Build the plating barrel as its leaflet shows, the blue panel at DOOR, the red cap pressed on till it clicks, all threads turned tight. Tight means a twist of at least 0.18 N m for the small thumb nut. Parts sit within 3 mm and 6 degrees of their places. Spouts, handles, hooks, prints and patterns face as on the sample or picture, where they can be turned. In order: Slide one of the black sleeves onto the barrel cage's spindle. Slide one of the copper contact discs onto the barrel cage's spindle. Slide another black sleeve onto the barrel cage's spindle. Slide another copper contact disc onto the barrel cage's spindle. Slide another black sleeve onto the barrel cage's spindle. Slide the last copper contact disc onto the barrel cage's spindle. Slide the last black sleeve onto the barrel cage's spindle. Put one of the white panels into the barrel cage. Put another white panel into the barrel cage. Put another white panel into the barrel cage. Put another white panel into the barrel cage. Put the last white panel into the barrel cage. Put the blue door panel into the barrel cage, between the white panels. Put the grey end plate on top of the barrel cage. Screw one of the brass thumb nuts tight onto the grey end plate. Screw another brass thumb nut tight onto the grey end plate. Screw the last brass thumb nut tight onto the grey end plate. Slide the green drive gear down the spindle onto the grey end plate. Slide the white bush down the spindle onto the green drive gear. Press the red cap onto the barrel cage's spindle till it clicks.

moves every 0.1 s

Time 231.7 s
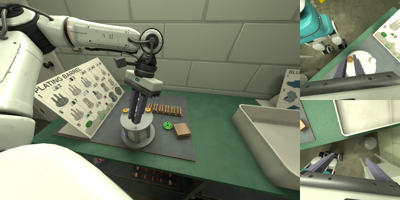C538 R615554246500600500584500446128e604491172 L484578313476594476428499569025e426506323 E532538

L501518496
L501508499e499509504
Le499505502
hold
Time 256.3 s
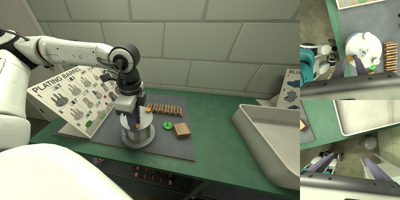C538 R615554246500600500584500446128e604491172 L485586314500600500513500599034e410517321 E532538

L500500500500449500500
L501500500500449500500
L500500500500449500500e500492497
L500500500500451500500
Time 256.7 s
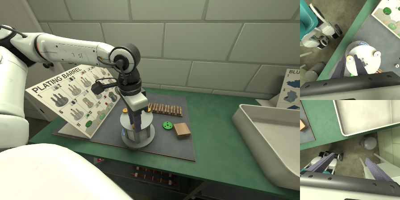C538 R615554246500600500584500446128e604491172 L485586314500600500440500580034e410515320 E532538

L500500500500467500500
L500500500500487500500
hold
L500500500501500500466
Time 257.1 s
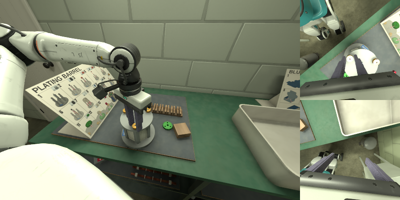C538 R615554246500600500584500446128e604491172 L485586314500600500425500566034e410514320 E532538

hold
hold
hold
hold
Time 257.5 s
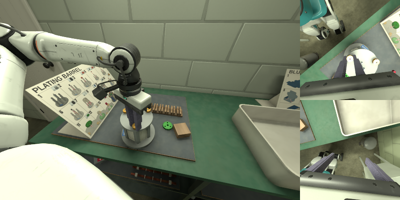C538 R615554246500600500584500446128e604491172 L485586314500600501425499566025e411514320 E532538

hold
L500500500500502500500
L500500500500518500500
L500500500500538500500
